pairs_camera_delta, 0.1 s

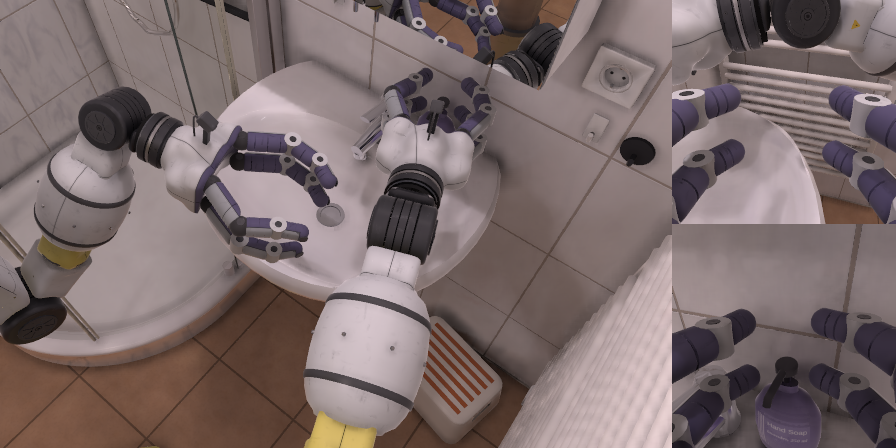R 190 -226 1019, 29 -70 66, 95 25 -15, 49, tips 29 -38 235, 29 37 235, -29 37 235, -29 -37 235. L -47 -18 905, 90 44 -1, -38 77 -52, 79, tips 29 53 234, 29 -52 235, -29 -52 235, -29 52 235. Camera 888, 1 -55 -84

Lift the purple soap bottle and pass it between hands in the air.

R: position x=+4 y=-2 z=+6 rotation rx=-0.2 ry=+0.1 rz=+0.2 grip=+1 thumb thumb_x=+0 thumb_y=+0 thumb_z=+0 | L: position x=+0 y=+0 z=+0 rotation rx=+0.0 ry=+0.1 rz=+0.0 grip=+1 thumb thumb_x=+0 thumb_y=+0 thumb_z=+0 index index_x=+0 index_y=+0 index_z=+0 middle middle_x=+0 middle_y=+0 middle_z=+0 ring ring_x=+0 ring_y=+0 ring_z=+0
